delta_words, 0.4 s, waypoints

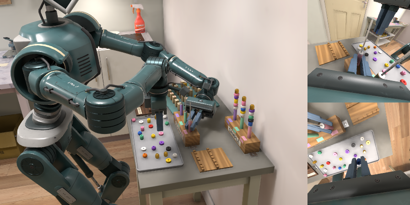R -11 559 888, -1 100 0, 1 0 -100, 13. L 97 612 960, -47 34 -81, -86 0 50, 11. Base. Camera 1478, -3 47 88, 100 6 0

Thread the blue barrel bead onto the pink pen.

R right 71 up 56 away 49 cw 4 close 5 L right 0 close 11 B500500500
